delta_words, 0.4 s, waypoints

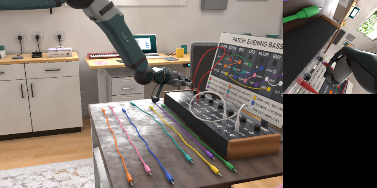R 213 276 1090, 97 21 -7, 7 3 100, 0, tips 19 36 106, 19 55 108, 6 45 62. Camera 1188, 0 28 96, 100 1 0

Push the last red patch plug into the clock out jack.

R left 2 down 7 near 2 tipnear 2 tipleft 2t500509496i502490493m500500500
